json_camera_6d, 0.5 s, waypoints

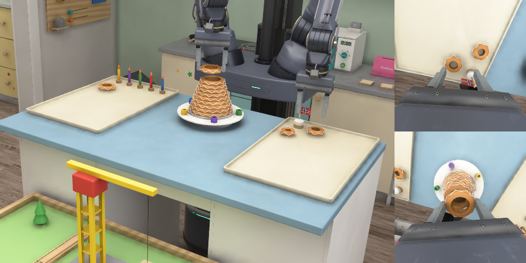R 45 -206 1848, -5 92 39, -99 -8 7, 69. L 357 -63 1811, -5 92 39, -93 -18 32, 67. Base. Camera 704, 5 -92 -39
{"right": {"position": [0.045, -0.206, 1.848], "rotation": [-0.101, 0.383, -0.918, -0.994, -0.082, 0.075], "gripper": 0.069}, "left": {"position": [0.357, -0.063, 1.811], "rotation": [-0.360, 0.349, -0.865, -0.932, -0.180, 0.315], "gripper": 0.067}, "base": [0.000, 0.000, 0.000]}

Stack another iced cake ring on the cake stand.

{"right": {"position": [0.051, -0.197, 1.850], "rotation": [-0.100, 0.382, -0.919, -0.994, -0.079, 0.075], "gripper": 0.064}, "left": {"position": [0.377, -0.037, 1.819], "rotation": [-0.346, 0.347, -0.872, -0.937, -0.172, 0.304], "gripper": 0.067}, "base": [0.000, 0.000, 0.000]}
